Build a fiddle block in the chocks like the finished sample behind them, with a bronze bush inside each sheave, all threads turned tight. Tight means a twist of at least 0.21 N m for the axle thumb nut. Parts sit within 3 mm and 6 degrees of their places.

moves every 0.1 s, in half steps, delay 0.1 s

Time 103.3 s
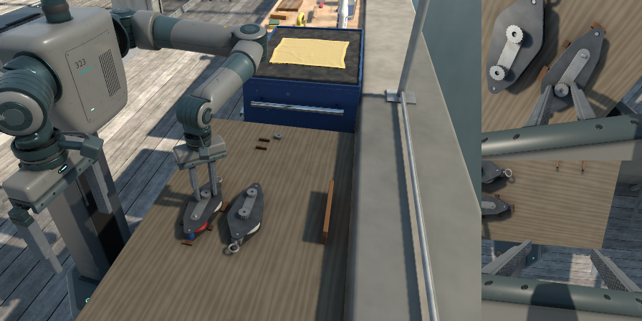C537 R429624354500600500469500405128e346545341 L472677438500600500420500441038e506597515

L499498501500356500500e500504500
L497498503500358500500
L499498504500358500500
L499498504500356500500
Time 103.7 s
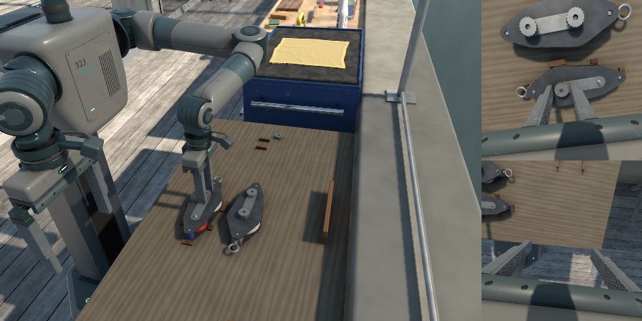C537 R429624354500600500469500405128e346545341 L472677438500600500490500401038e506598515

L500498503500356500500
L499500501500356500500
L499500501501356499500
L499498501501356499500
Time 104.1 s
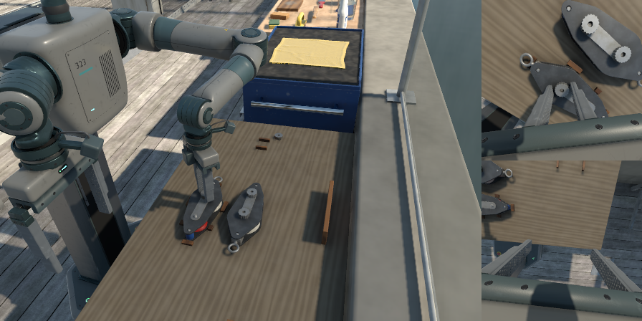C537 R430624354500600500469500405128e346545341 L472677438499600500567501426038e506601515

L499498501501356499500
L497498503499358499500
L497498503499358499500
L499498504499356499500
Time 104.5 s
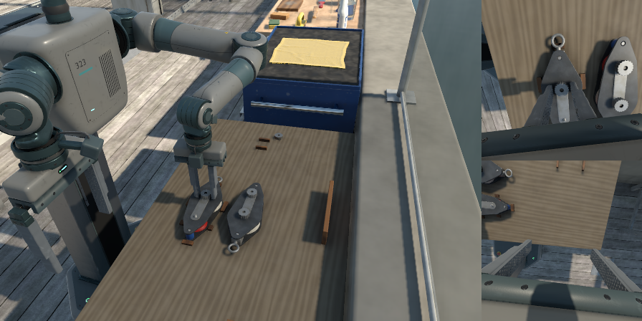C537 R429624354500600500469500405128e346545341 L472677438500600500600500500038e506603516

L500498503500356500500
L499498501500356500500
L499498501500372500462
L499498501500444500500
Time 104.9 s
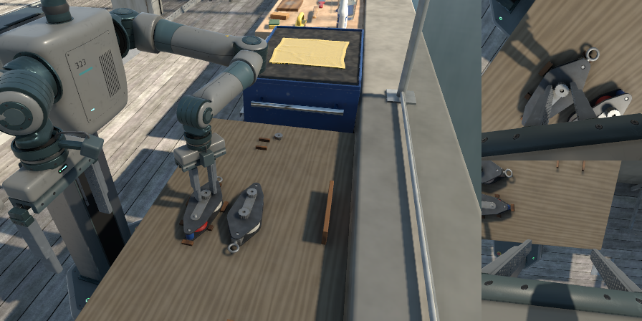C537 R430624354500600500469500405128e346545341 L472677438500600500568500574038e506607516

L499498501500530500500
L499498501500594500500
L499498501500622500500
L499498501500628500500
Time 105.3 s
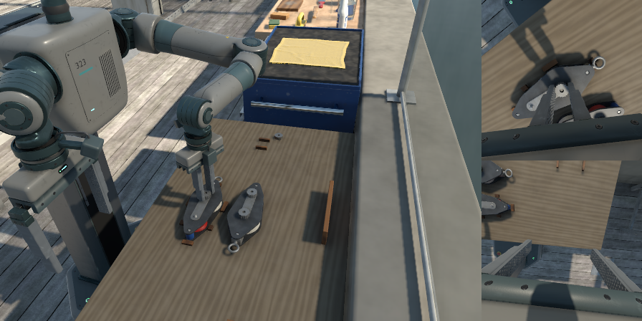C537 R430624354500600500469500405128e346545341 L472677438500600500577500564027e506606516

L499498501500630500500
L499498501500630500500
L499498501500630500500
L499498501500630500500
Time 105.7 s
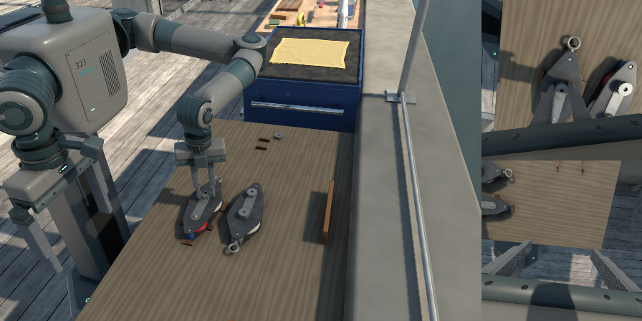C537 R430624354500600500469500405128e346545341 L472677438500600501600500494027e506603515

L499498501500630500500
L497498503499630501500
L497498503499630501500e501480499
L497498503499630501500
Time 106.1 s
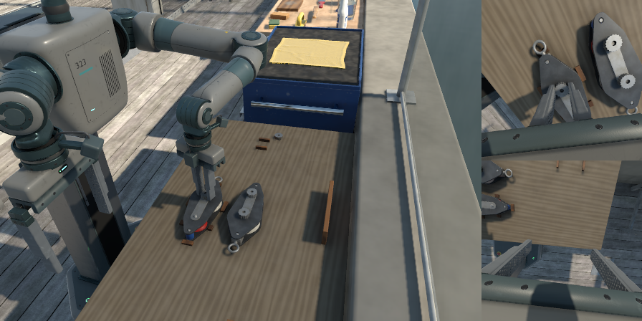C537 R430624354500600500469500405128e346545341 L472677438500600500569500427027e506600515

L497498503500630500500
L497498503500630500500
L497498503500630500500
L497498503500632500500
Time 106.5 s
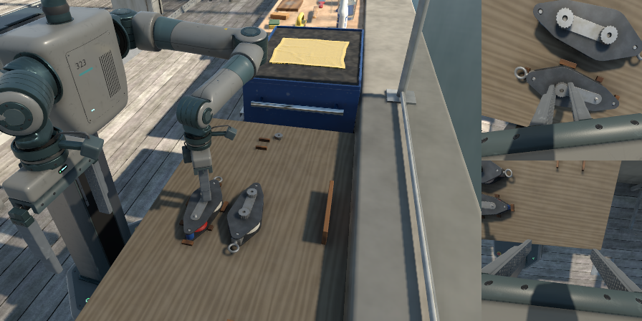C537 R430624354500600500469500405128e346545341 L472677438500600500500500400027e506598515

L497498503500632500500
L497498503500632500500
L499498501500624500500
L499498501500590500500
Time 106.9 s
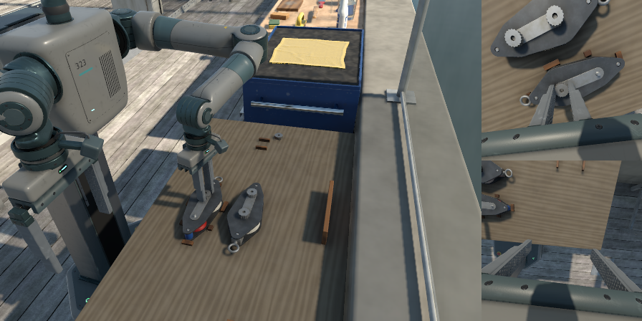C537 R429624354500600500469500405128e346545341 L472677438500600500432500427028e506596515

hold
hold
L499498501500508500500
hold
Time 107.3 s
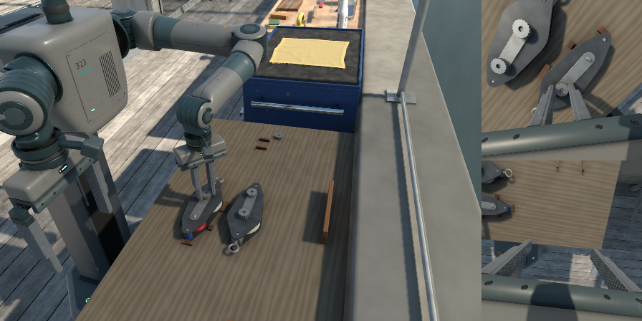C537 R430624354500600500469500405128e346545341 L472677438500600500414500450028e506596515

hold
hold
L497498503500530500500
L497498503500554500500
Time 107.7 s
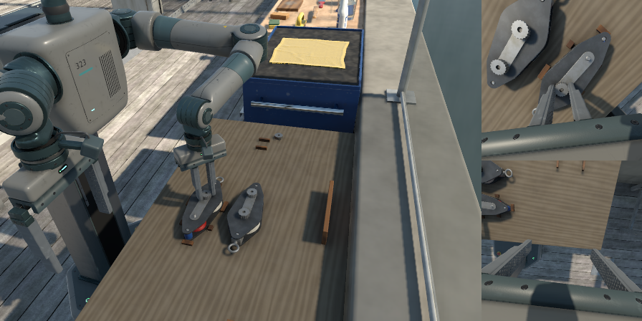C537 R430624354500600500469500405128e346545341 L472677438500600501413500451028e506596514

L497498503500552500500
L499498501500532500500
hold
hold
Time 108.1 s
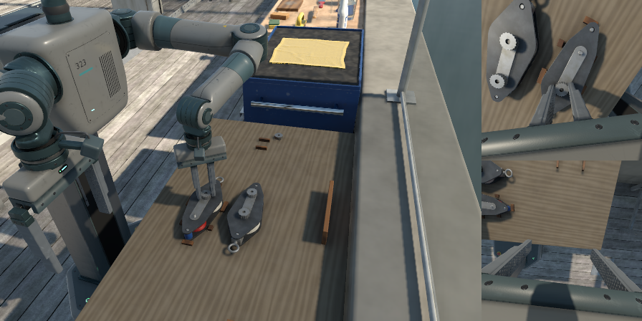C537 R430624354500600500469500405128e346545341 L472677438500600501404500473028e506596514

hold
hold
L499498501499502501512
hold
hold
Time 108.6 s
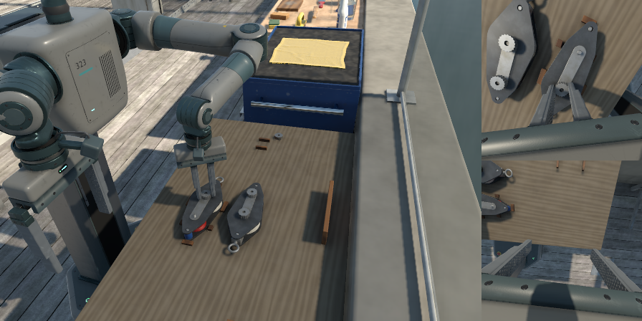C537 R430624354500600500469500405128e346545341 L472677438500600501403500474039e506596514

hold
L499488504
L499466504
L511452524499492499500
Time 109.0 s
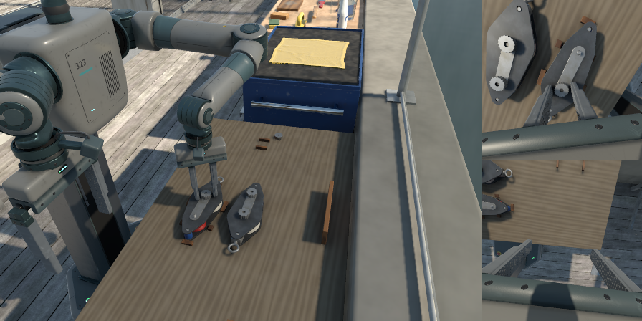C537 R430624354500600500469500405128e346545341 L472676438499600500403499475039e507595515

L535454556499476499500
L558468588500462500500
L571484609500452500500
L575494614500450500506e520488621
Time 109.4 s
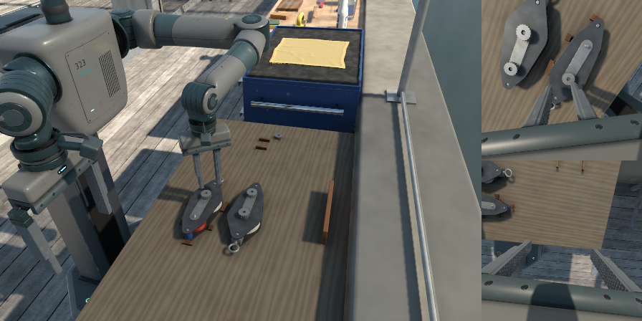C537 R429624354500600500469500405128e346545341 L478670447500600500408500462039e510591529

L573498616501450499500
L575498614503450500500
L575498614501450501500
L575498614500450500500
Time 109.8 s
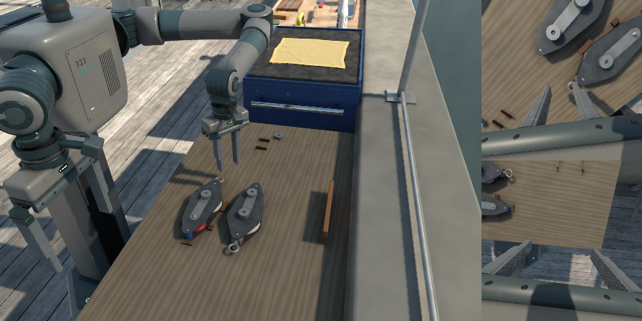C537 R429624354500600500469500405128e346544341 L491669466500600500423500436045e512590550

L573498616500450500500
L573498616501450499500
L575498614501450499500
L575498614501450499500e474496609
